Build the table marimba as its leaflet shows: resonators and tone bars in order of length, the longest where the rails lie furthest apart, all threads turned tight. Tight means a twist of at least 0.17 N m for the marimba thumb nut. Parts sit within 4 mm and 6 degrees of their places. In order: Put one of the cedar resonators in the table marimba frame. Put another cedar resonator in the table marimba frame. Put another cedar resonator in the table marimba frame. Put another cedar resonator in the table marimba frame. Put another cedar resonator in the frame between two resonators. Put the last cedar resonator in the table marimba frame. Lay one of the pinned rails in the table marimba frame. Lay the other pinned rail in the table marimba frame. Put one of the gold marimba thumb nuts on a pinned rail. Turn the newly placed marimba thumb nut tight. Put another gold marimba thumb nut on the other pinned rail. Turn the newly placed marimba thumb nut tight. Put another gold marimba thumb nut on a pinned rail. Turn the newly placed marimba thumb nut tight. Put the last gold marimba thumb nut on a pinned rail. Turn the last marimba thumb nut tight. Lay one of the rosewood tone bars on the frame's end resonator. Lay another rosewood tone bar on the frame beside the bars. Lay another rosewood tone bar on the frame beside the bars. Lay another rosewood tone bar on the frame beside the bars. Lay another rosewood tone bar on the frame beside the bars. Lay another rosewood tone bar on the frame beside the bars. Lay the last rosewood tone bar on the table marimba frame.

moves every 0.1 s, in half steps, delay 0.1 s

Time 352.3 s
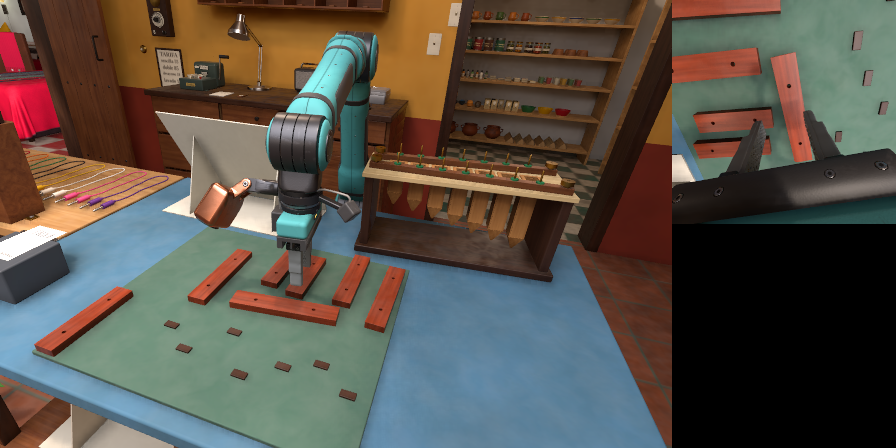C527 R491595383500600500483501401047

R471568493
R487540499
R497514501498502499500
R501500503
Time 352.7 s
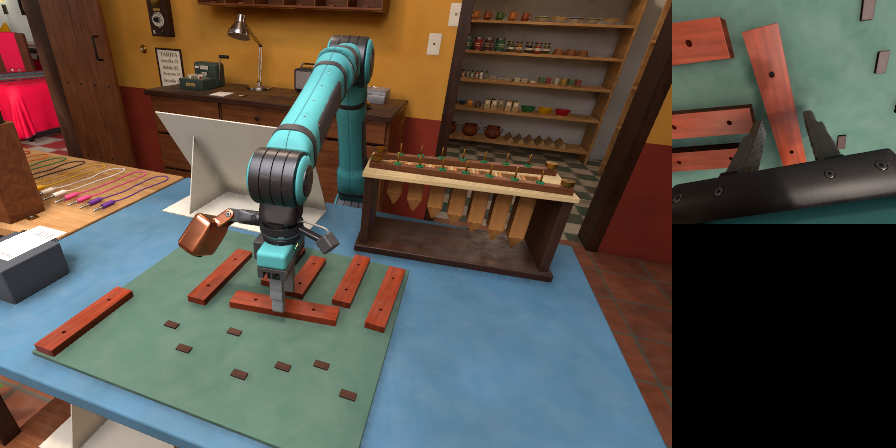C527 R485606382500600500482500402047

hold
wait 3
R504498501
hold
hold
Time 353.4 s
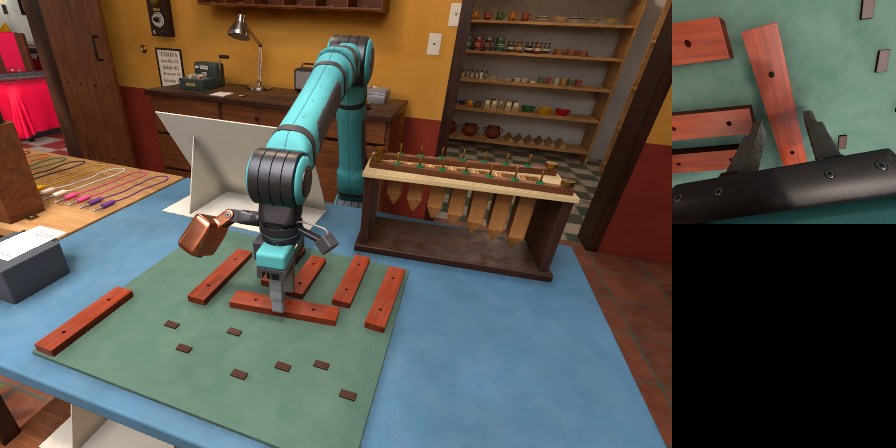C527 R485606382501600500481500402047

hold
R503498503
R501506503
R501516503
R501522503
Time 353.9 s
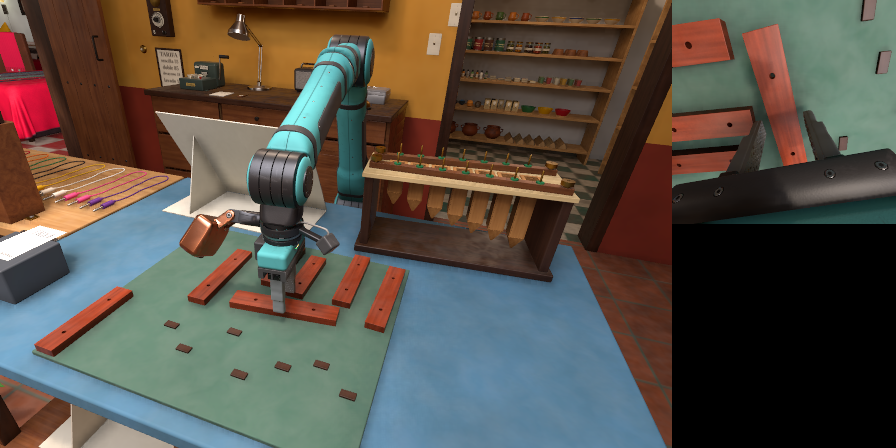C527 R486606382501600500481500402047

R501524503
R501518503
R501512503
hold
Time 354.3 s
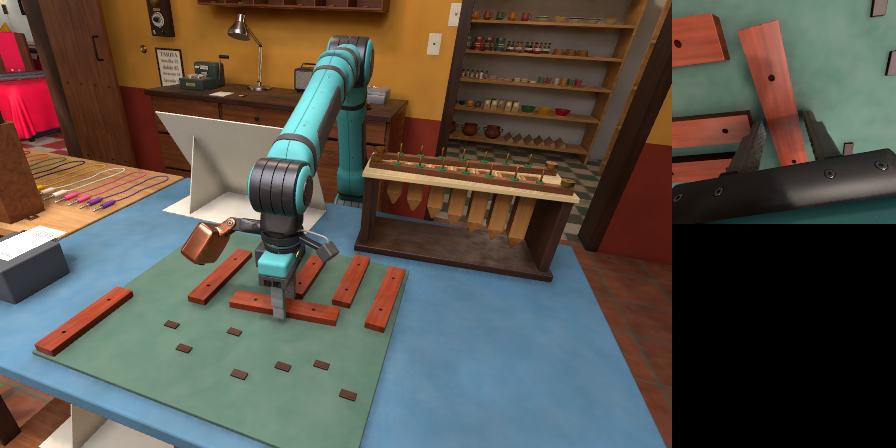C527 R486610382501600500481500402047

hold
hold
R502498501499500502496
hold
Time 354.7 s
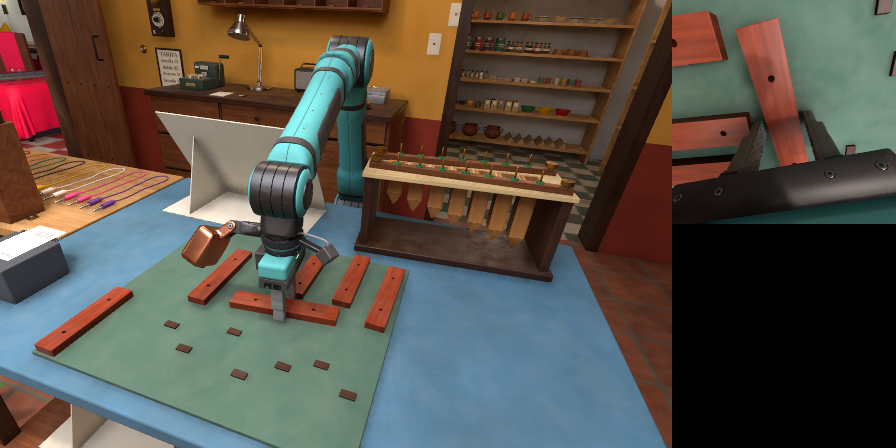C527 R486611382501600500481500402047

R502498501500500500496
R501498503500500500500
R499498502500500500496
hold
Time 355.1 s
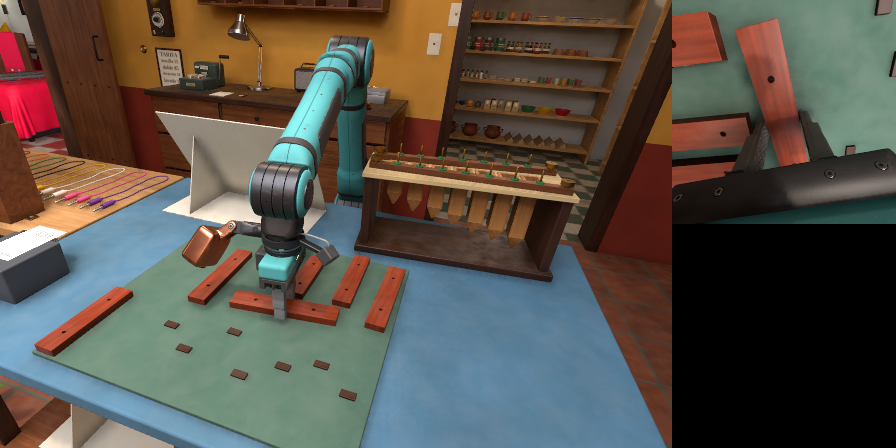C527 R486612382500600500481500402036

R501496503500500500496
hold
R502496501500500500496
R502496501500500500505
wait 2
R501468503
R503438503500498500500
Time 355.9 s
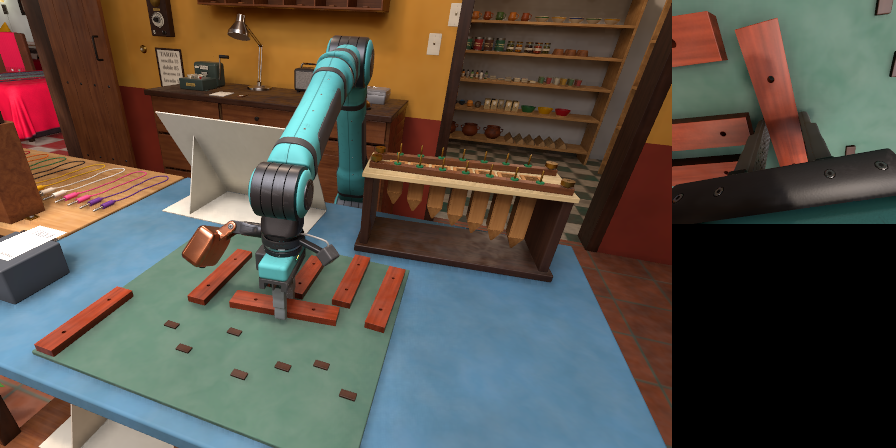C527 R486612382500600500481500402036

R516400508500494500500
R534380518500488500500
R560376528500480500500
R580380538500474500500
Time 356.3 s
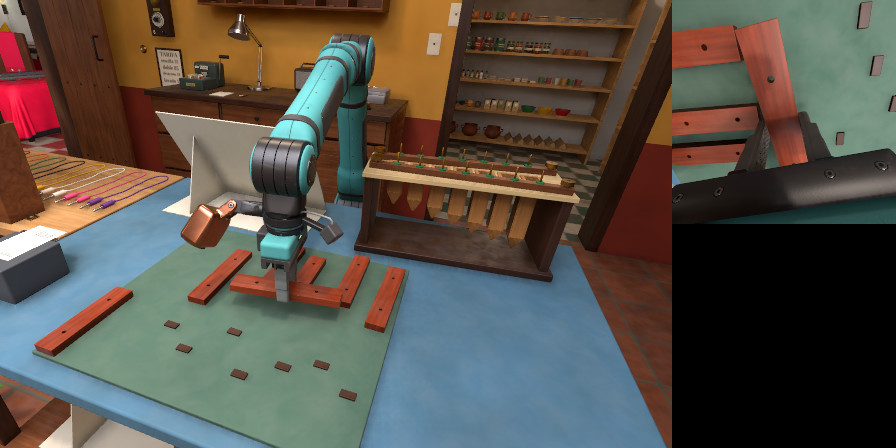C527 R488599383500600500484500401036

R596394546500468500500
R607404551500464500500
R612412553500460500500
R616418554500460500500
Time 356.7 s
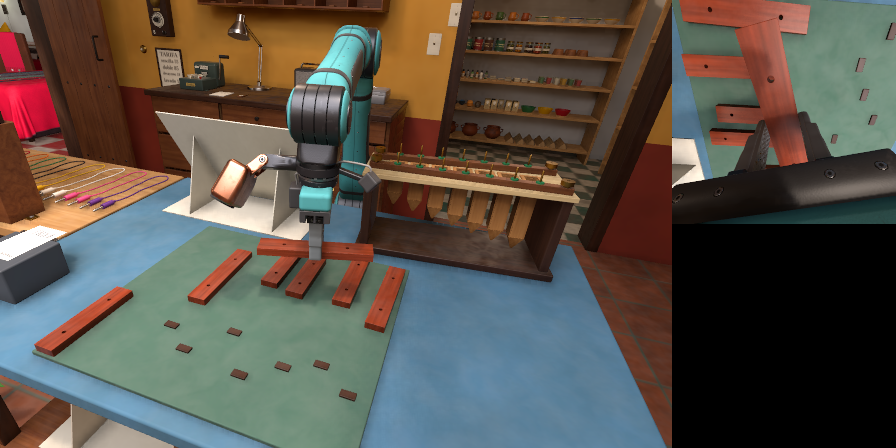C527 R502582389500600500500500400036

R618422555500460500500
R617424557501460498500
R617424557501460498500
R617424557501458498500
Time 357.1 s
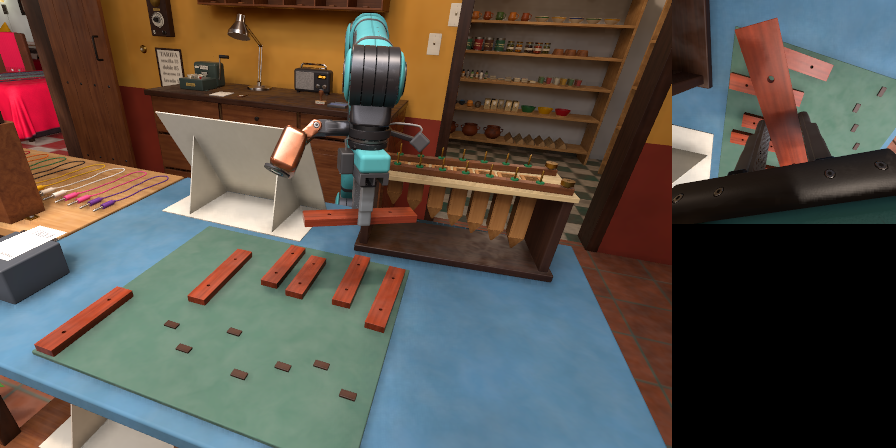C527 R521569398499600500523500403036

R620428556501458498500
R622430557501458498500
R624434557501458498500
R625436558500458500500
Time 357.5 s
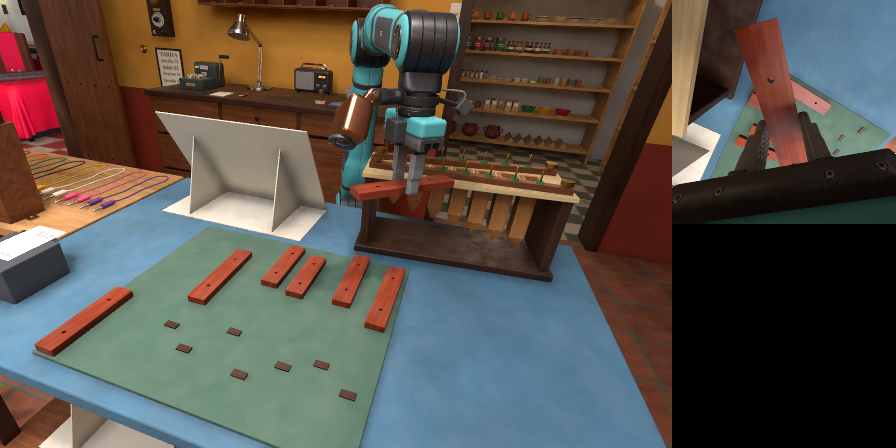C527 R540558406500600500545500411036

R627442559500456500500
R627446559501456498500
R629452560501456498500
R628458561501456498500
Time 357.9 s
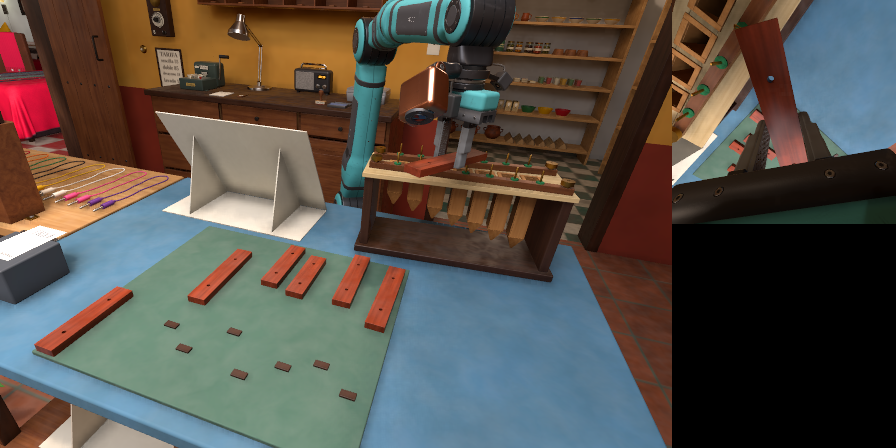C527 R560548415499600500565501424036

R631466565501454498500
R631476565501454498500
R633486565501454498500
R633498565501454498500
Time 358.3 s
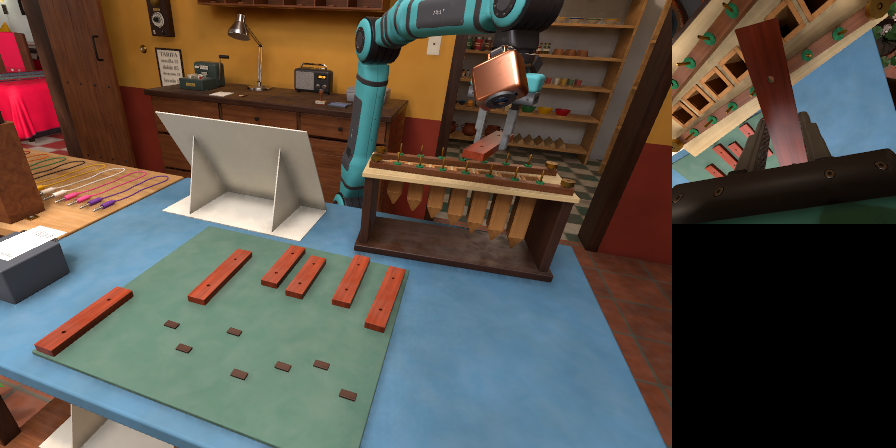C527 R582542425499600500582501443036

R631512565501454498500
R626528563501456498500
R602544551501464498500
R573554538501474498500
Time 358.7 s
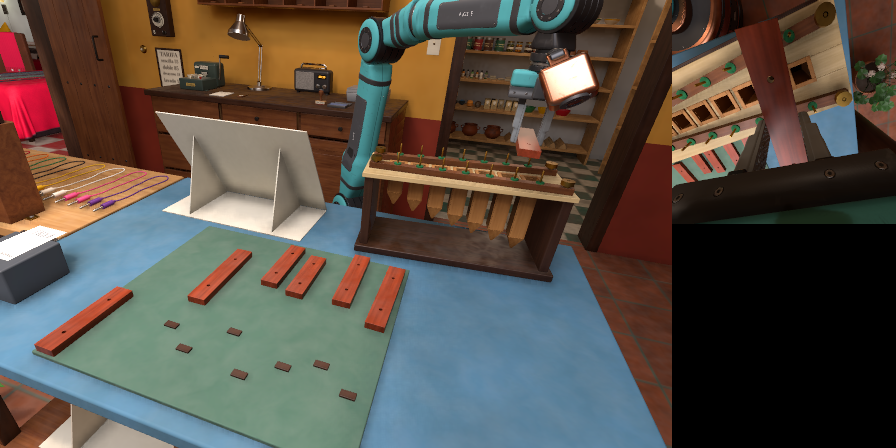C527 R603543435499600500594501466036

R541542521
hold
hold
hold
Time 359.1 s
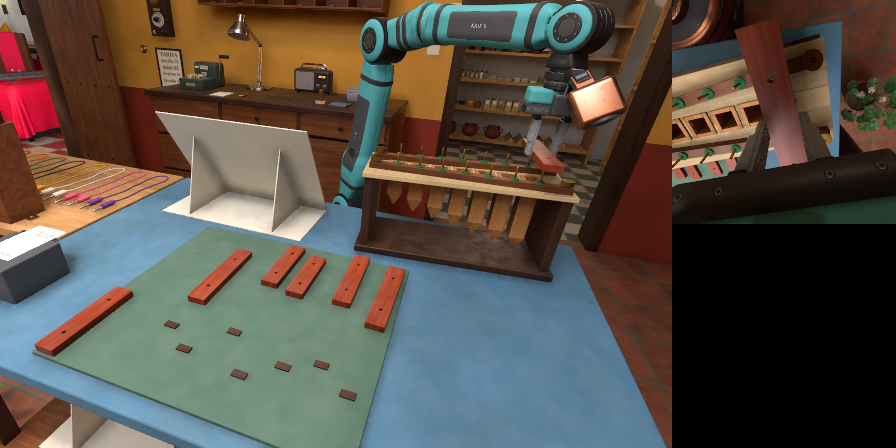C527 R613551440500600500597500477036

hold
hold
hold
R495498502
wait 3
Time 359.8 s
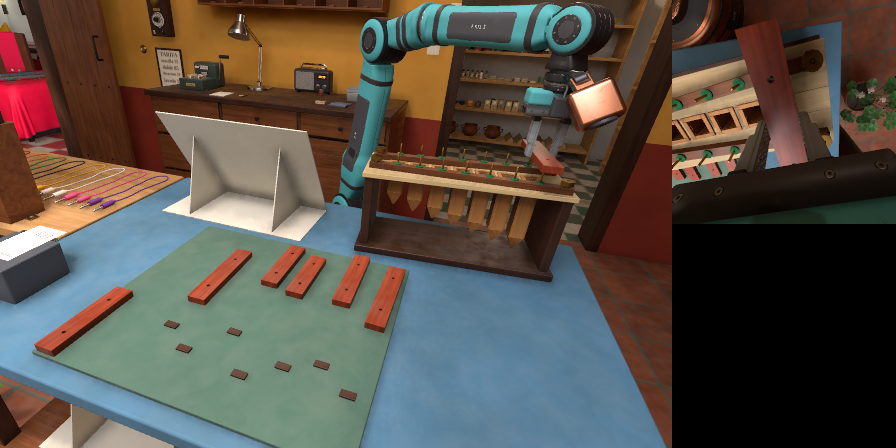C527 R613551440500600500597500477036

hold
R497500503500498500500
R497504503
R497506503
R497508501
R499508502
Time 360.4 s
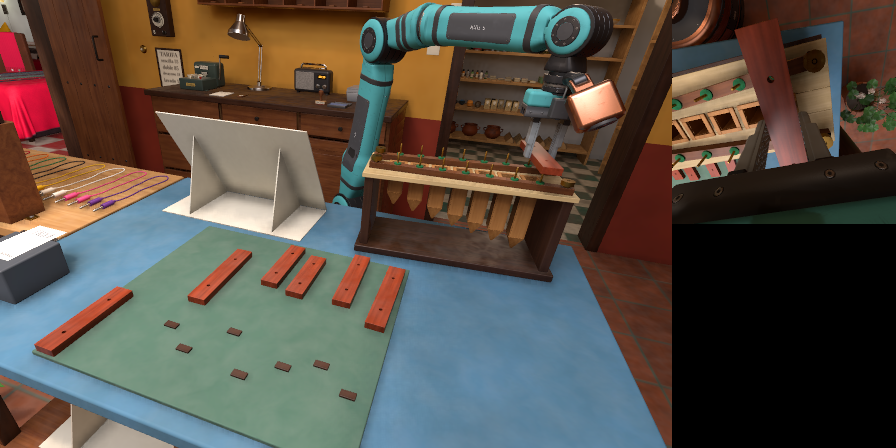C527 R613552440500600500598500478036

R499510502
R499514502
R497520503
R497524503
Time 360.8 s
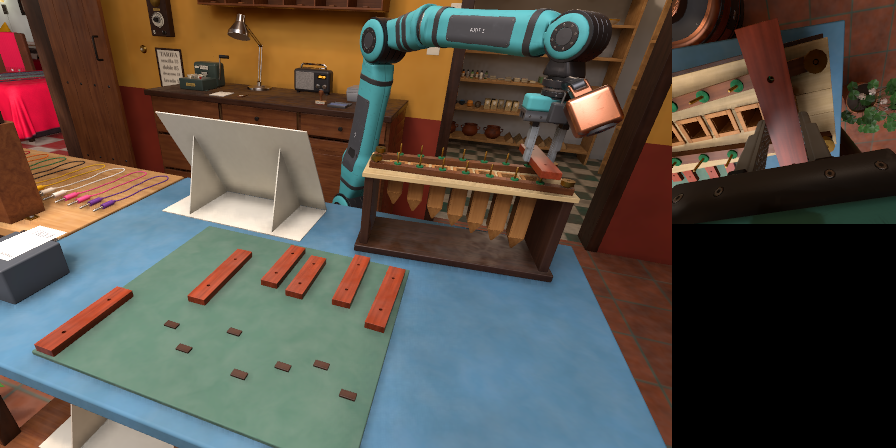C527 R613554440500600500598500478036

R497524503
R499518502
R499510502
R499504502
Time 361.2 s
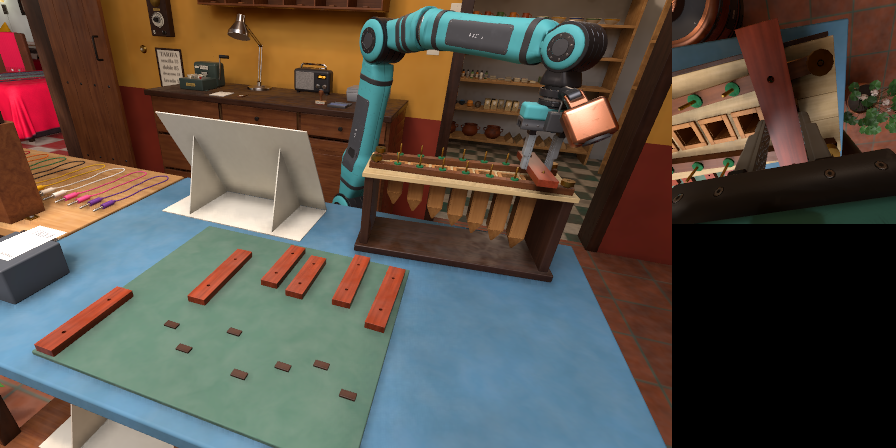C527 R613559440500600500598500478036

hold
hold
hold
R497498501500500500510
R497498501500500500506
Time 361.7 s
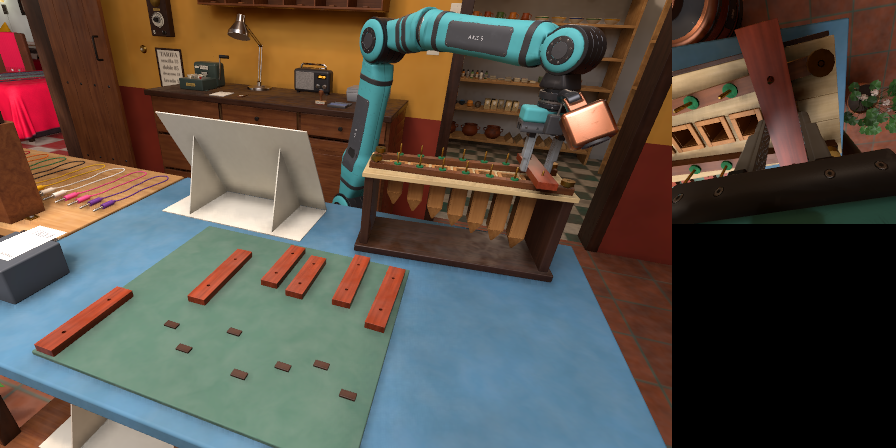C527 R613559440500600500598500478036

hold
hold
R499482504
R497456503
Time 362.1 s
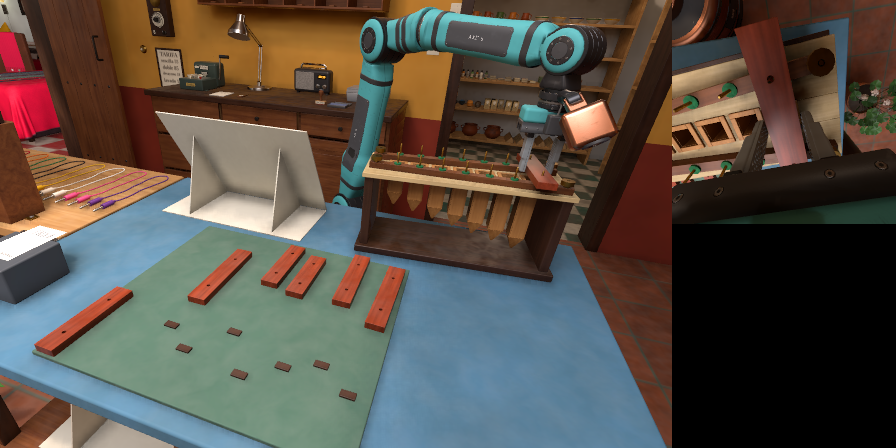C527 R613559440500600500598500478042

R481434493
R454424475498502499500
R423438457500504500507
R398462443500506500500
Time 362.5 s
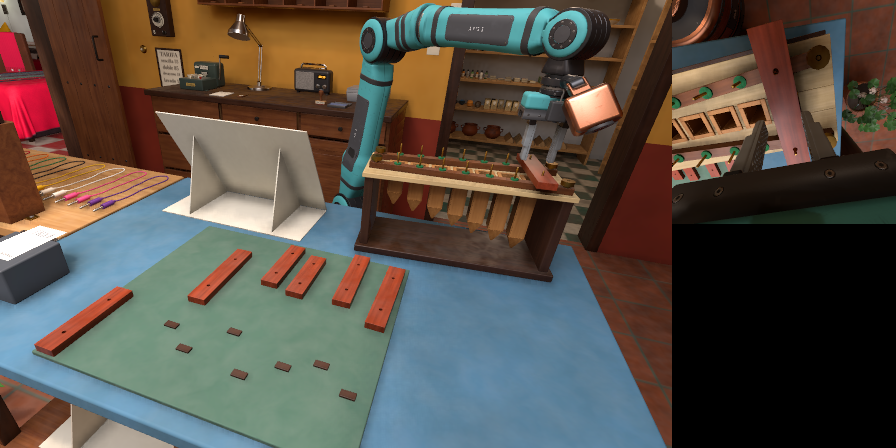C527 R610551439500600500598500478042

R386488434
R382508430500506500500
R382522430
R383532432500506500500
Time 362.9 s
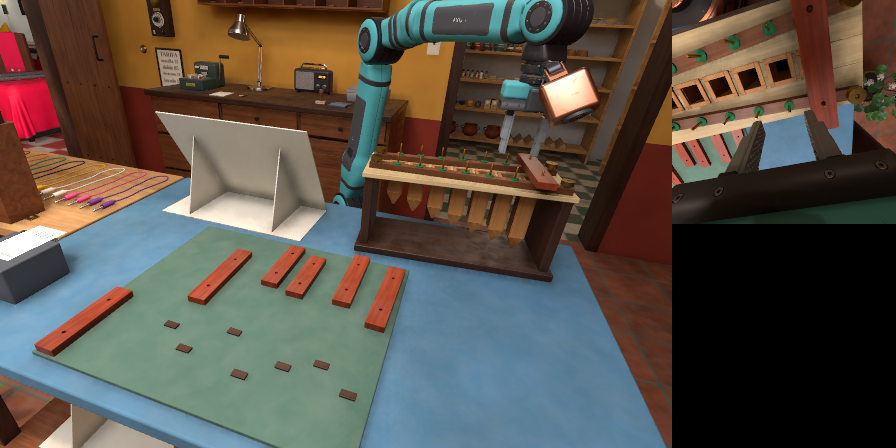C527 R594548428500600500597500475049

R386544434
R388552436497506501500
R391562440
R394568441497504501500
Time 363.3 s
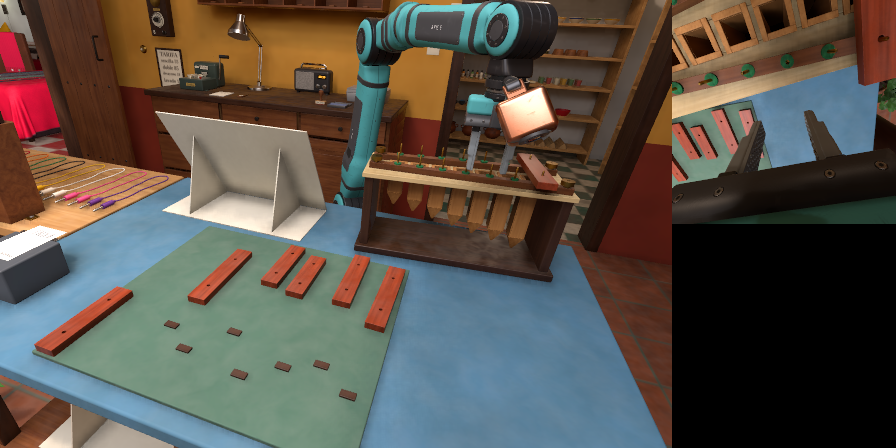C527 R575554417501600501596500472049

R397576444499504502500
R401584446499504502500
R405588447499504502500
R410592451499504502500
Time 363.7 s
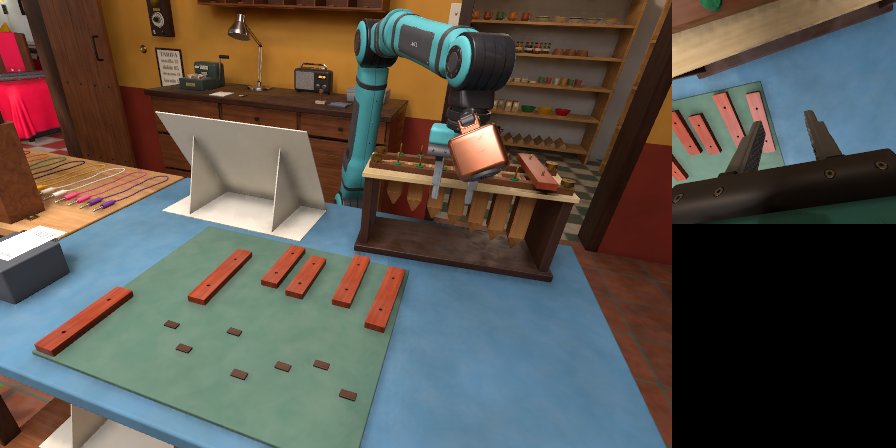C527 R559566408500600500595500470049

R413596453500504500500
R419600455498504499500
R426608458
R435614464497504501500
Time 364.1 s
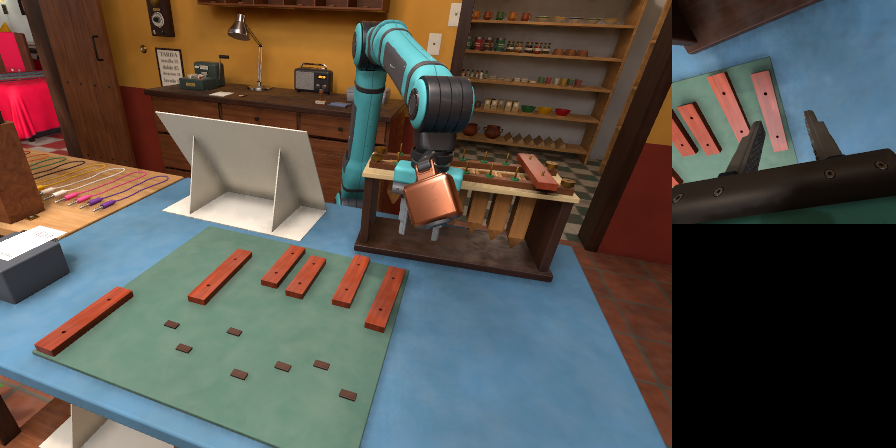C527 R544582400500600501595500468049

R450612474
R468602483499502502500
R481576493
R493544497
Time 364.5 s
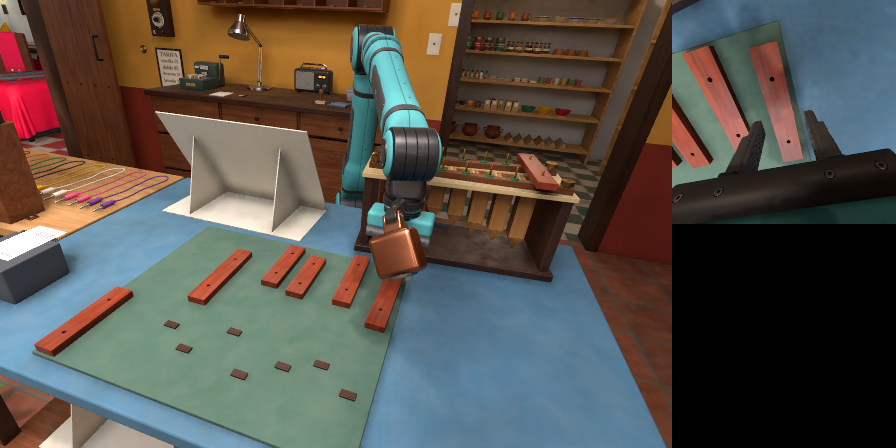C527 R535600394500600500594500466049

hold
R499502502
hold
hold
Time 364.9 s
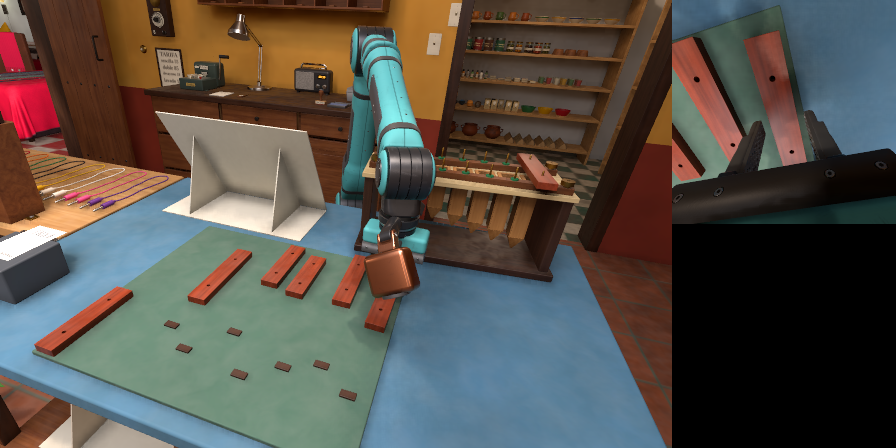C527 R534606394500600500594500466049

R497506501
R497516501
R497524501
R497524501
R499518502
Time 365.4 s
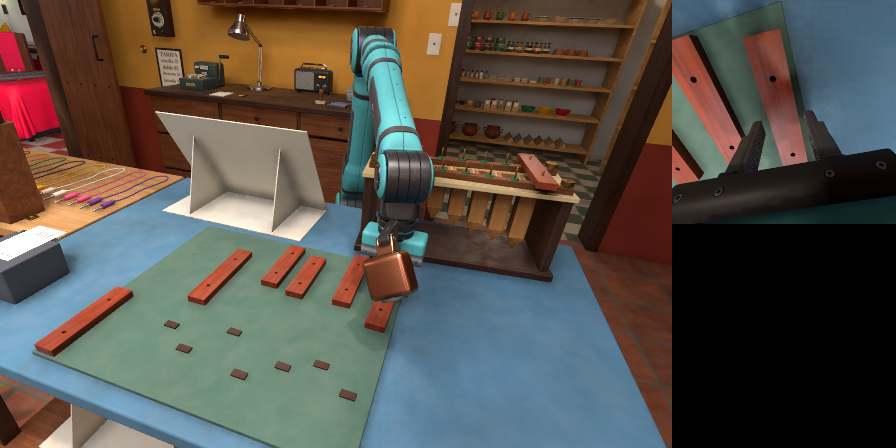C527 R534609394500600500594500466049

R499512502
hold
hold
hold
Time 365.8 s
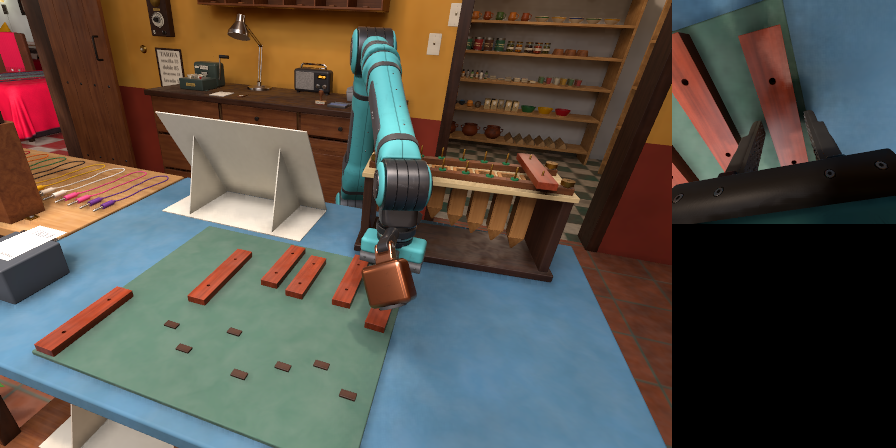C527 R534611394500600500594500466049

R500498500500500500496
hold
R500498500500500500496
hold
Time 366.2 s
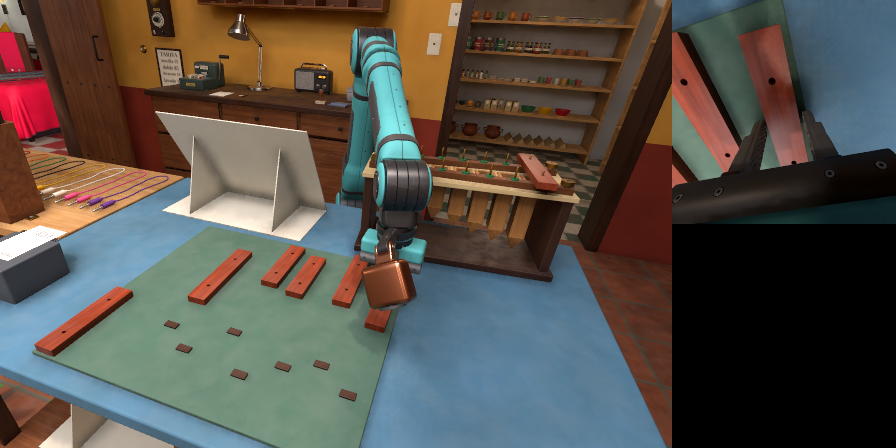C527 R534612394500600500594500466045

R499498502500500500496
hold
R499498502500500500496
hold
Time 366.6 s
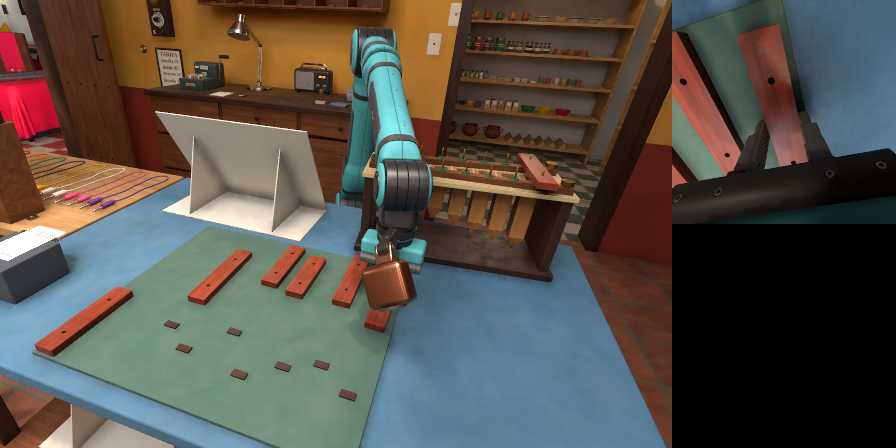C527 R534612394500600500594500466037

R499496502500500500496
R499496502500500500505
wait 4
R501496503
hold
hold
R501468503
R501438503
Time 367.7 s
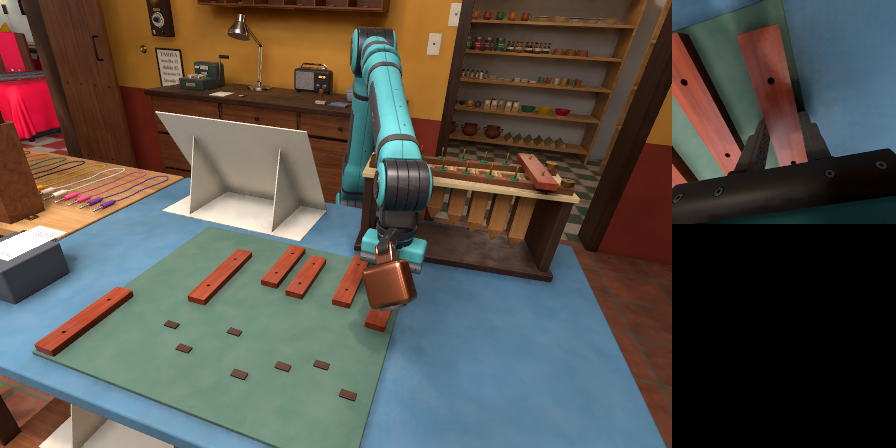C527 R534611394500600500594500466036

R501398503
R503372503
R509356506
R513352510
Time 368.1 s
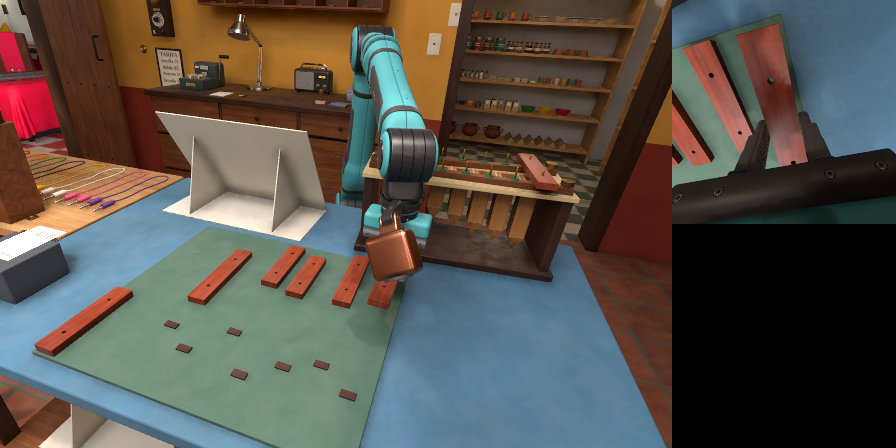C527 R534596394500600500594500466036

R521354517500498500500
R527354524
R538360530
R549366539500498500500
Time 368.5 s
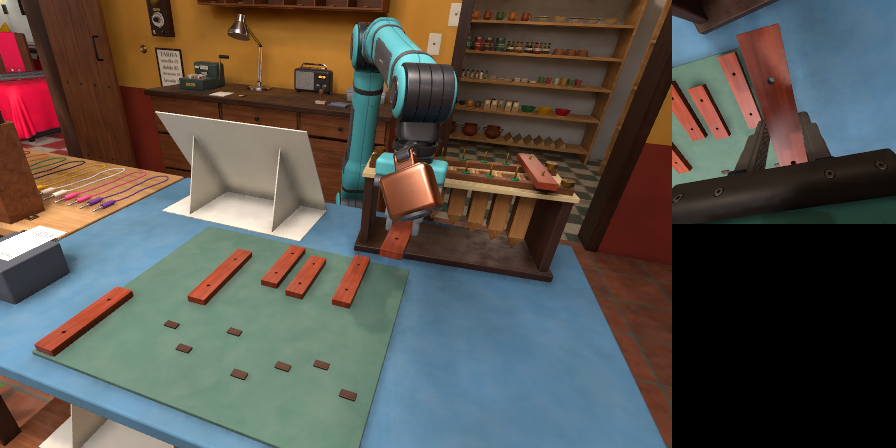C527 R538573396500600500594500467036

R564378551500496500500
R577390561
R591406568501494498500
R600420574501494498500
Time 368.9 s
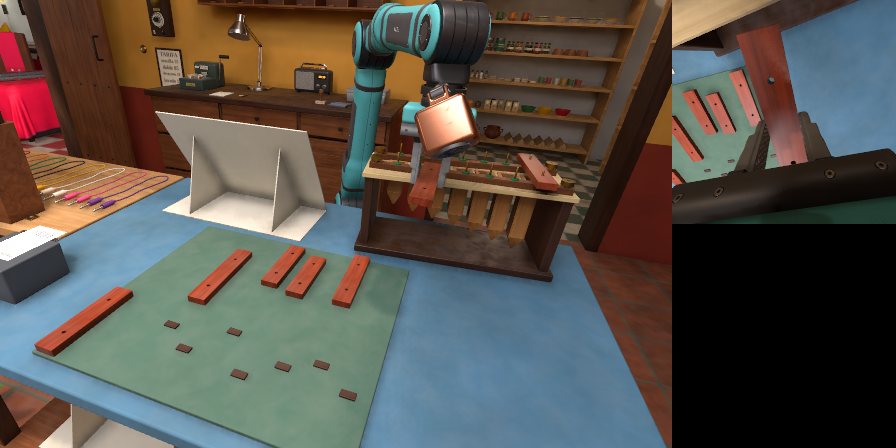C527 R548553404499600500595500468036

R607438579501494498500
R611452583500494500500
R616468589500494500500
R617480589500494500500
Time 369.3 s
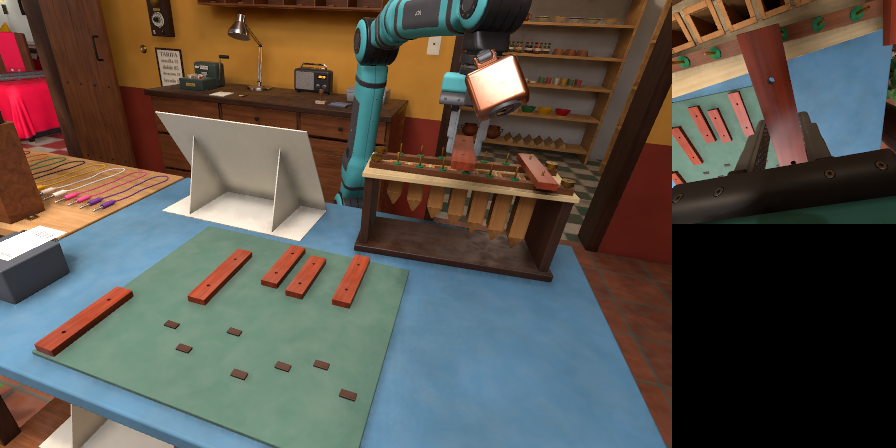C527 R566543416499600499596500472036

R617492591501494498500
R617502589501494498500
R616514589503494499500
R613524585501494498500
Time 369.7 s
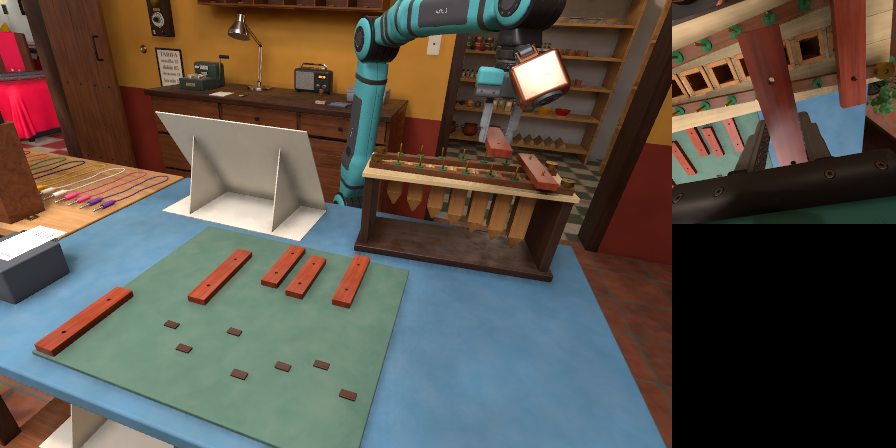C527 R585542430499600499597501475036

R591540570
R566548552501496498500
R535540531
R516524515
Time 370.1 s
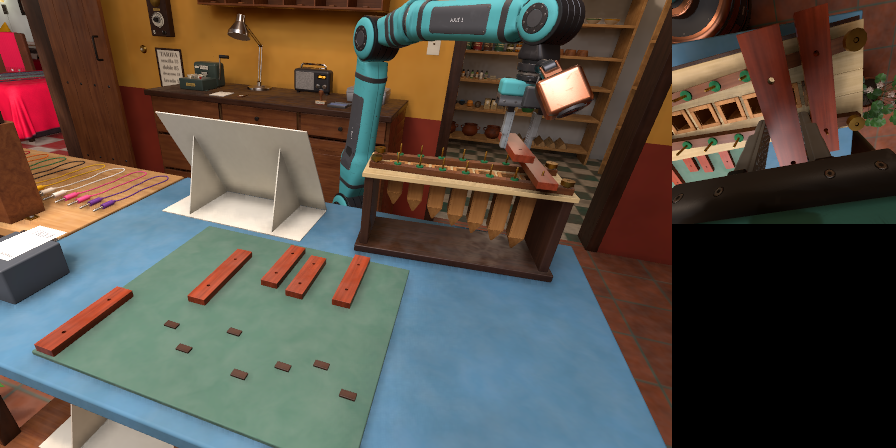C527 R600549441499600500597500478036

hold
hold
hold
hold
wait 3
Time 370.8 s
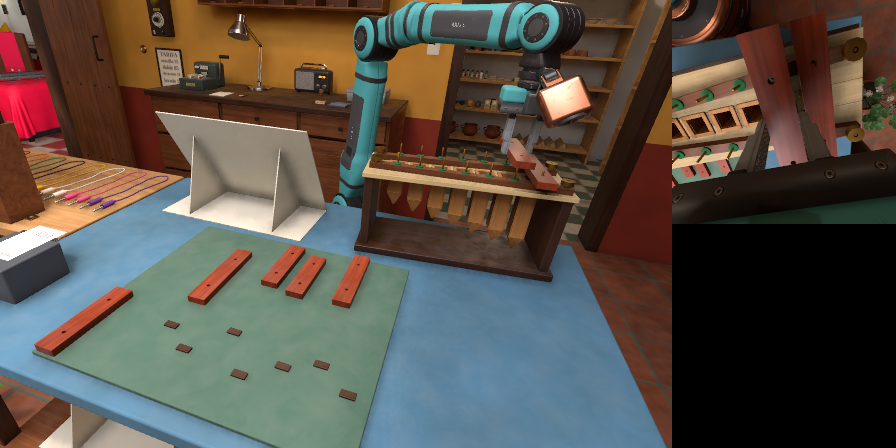C527 R601551442500600500598500478036

hold
R497502501
R496506500
R496508500
R497508503
R499508504
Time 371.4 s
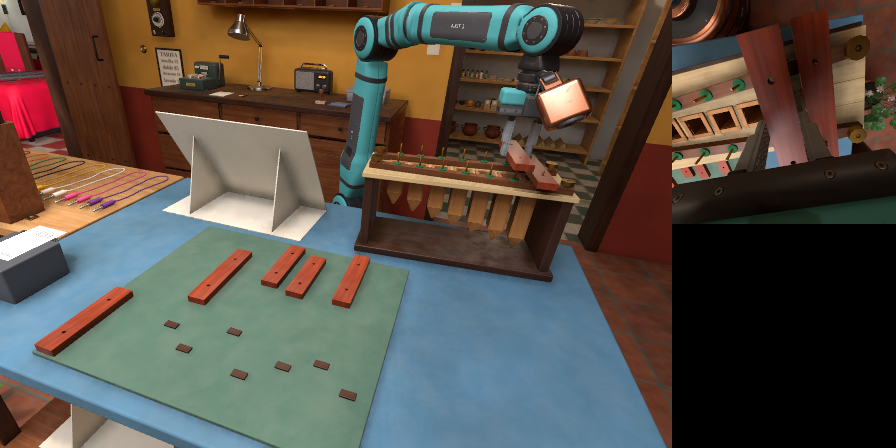C527 R601552442500600500598500478036

R499510504
R497516501
R497522501
R497524501
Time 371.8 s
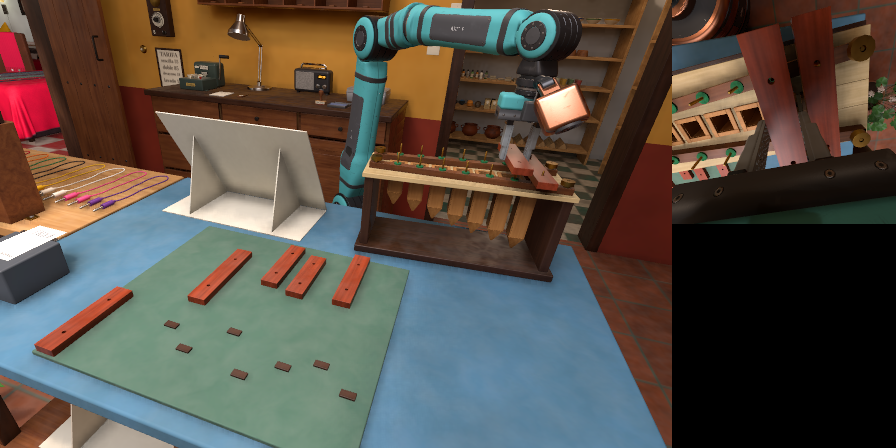C527 R601555442500600500598500478036

R499524504
R499518504
R499512504
hold
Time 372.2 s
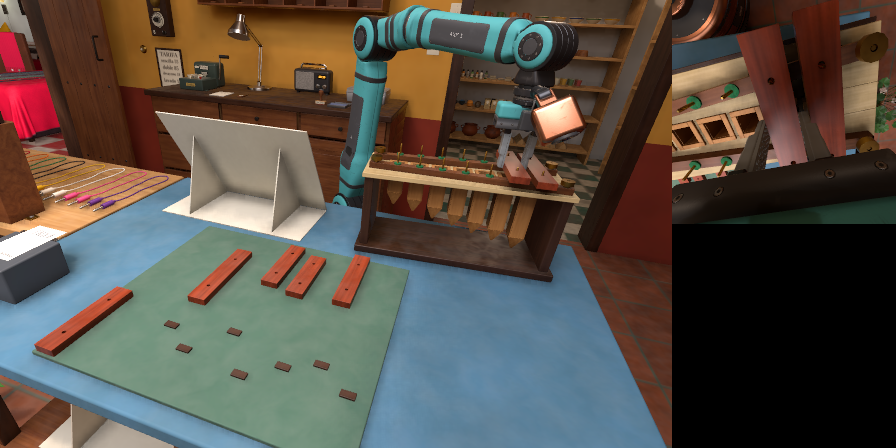C527 R601559442500600500598500478036

R497500501
hold
hold
R499498502500500500510
R499498502500500500503
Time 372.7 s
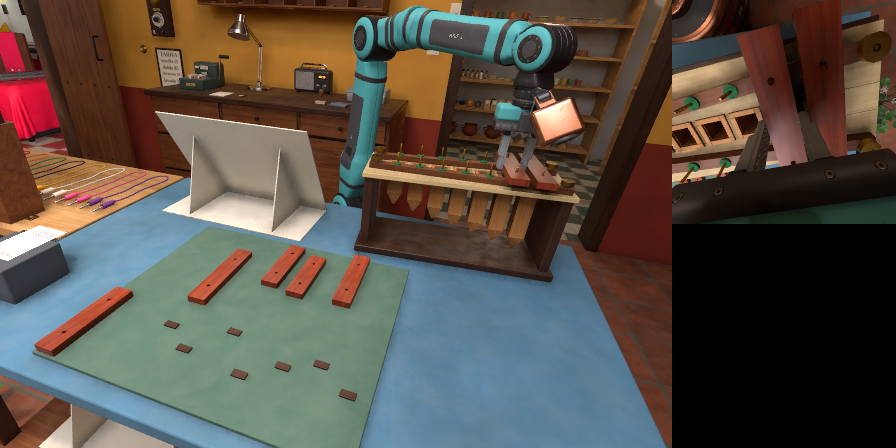C527 R601559442500600500598500478036

R499482502
R499456502500500500496
R477434498
R444424489
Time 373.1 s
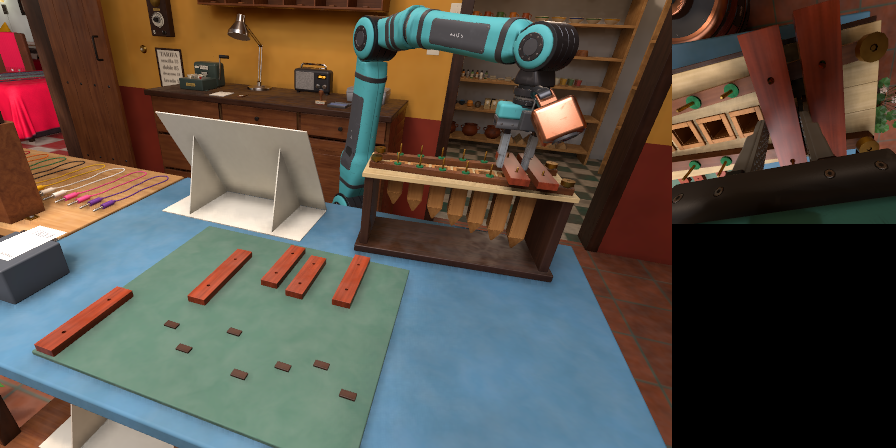C527 R601558442500600500598500478041

R407438479500502500507
R381462470
R367488467
R361504465498502499500
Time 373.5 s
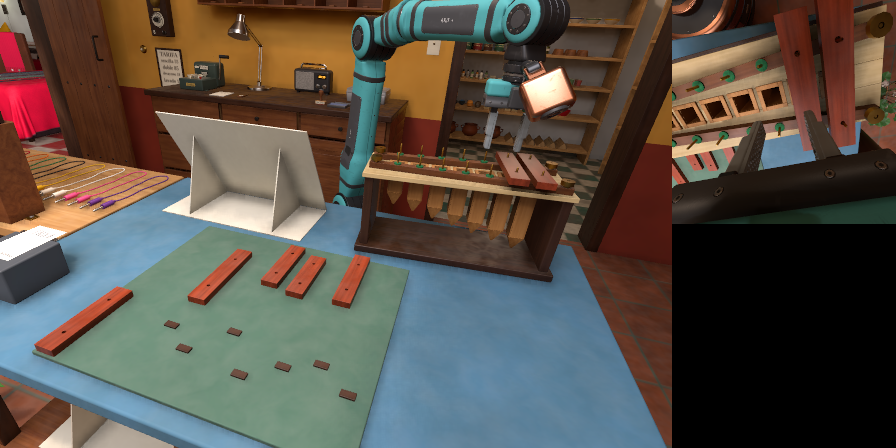C527 R589548439500600500597500477048

R359514464
R359522464
R361528465499502502500
R361534467
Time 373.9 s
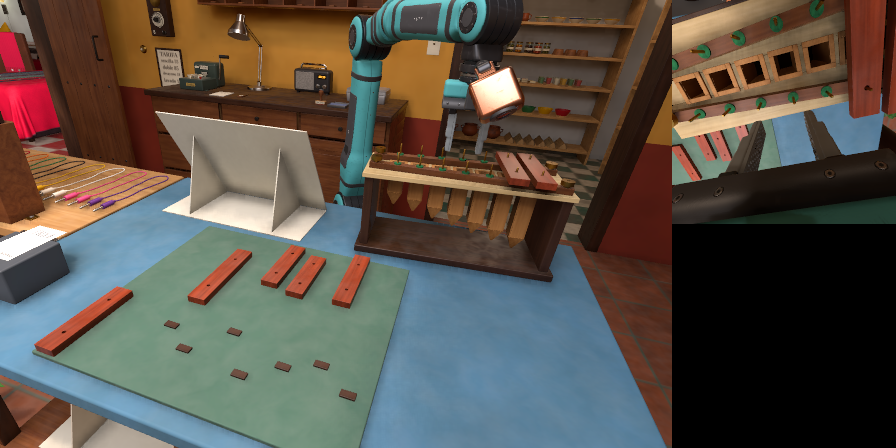C527 R567549433501600500597499477048

R362538467
R364544470499502502500
R365546471
R365550471499502502500
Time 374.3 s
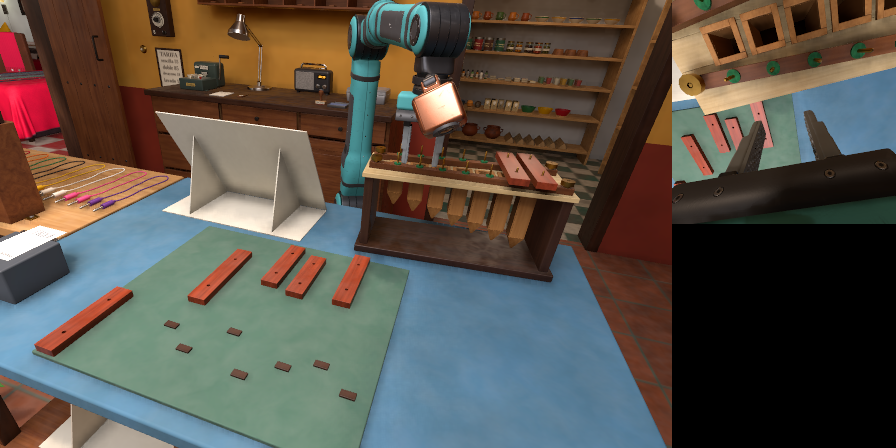C527 R545555428500600500597500476048

R367554471
R367556471499502502500
R369558472
R369560472
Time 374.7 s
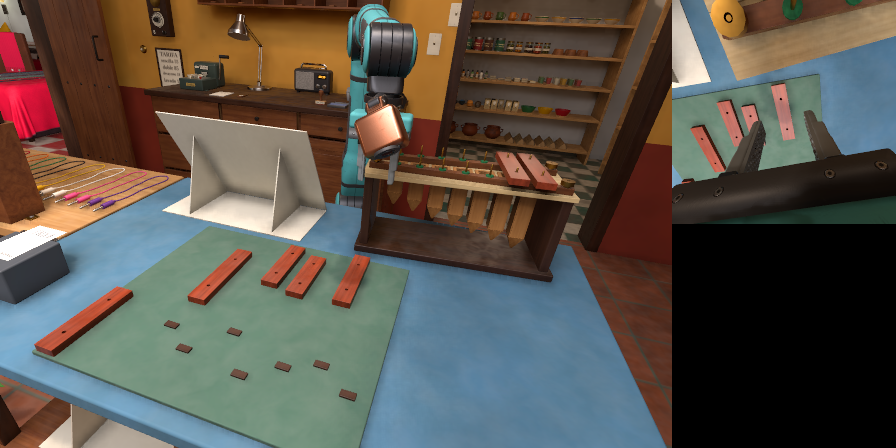C527 R524564423500600500597500475048

R372562471500502500500
R372564471
R374564472
R374566472499502502500
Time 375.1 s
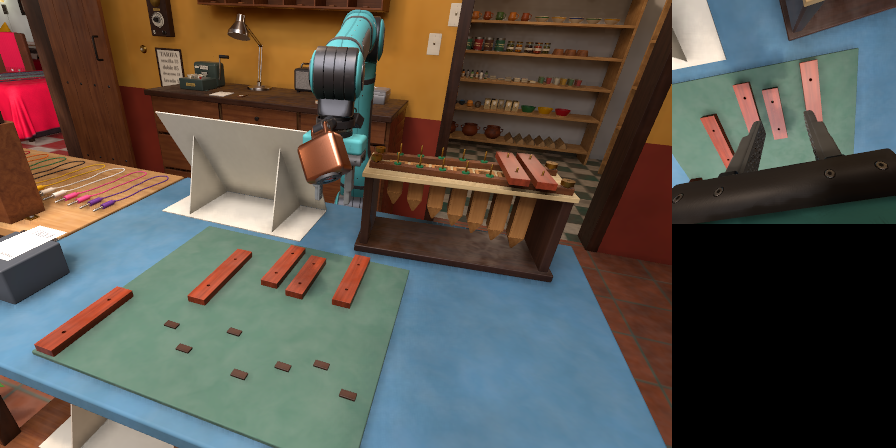C527 R503574418501600500596499473048

R374564470
R374566470
R374564470499502502500
R374564470
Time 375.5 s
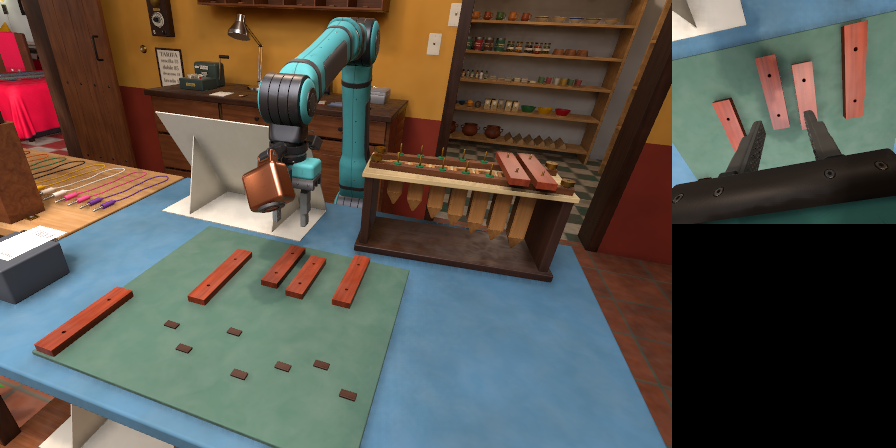C527 R482584413501600500596499473048

R376566471
R378570471
R394574475499502502500
R417572480
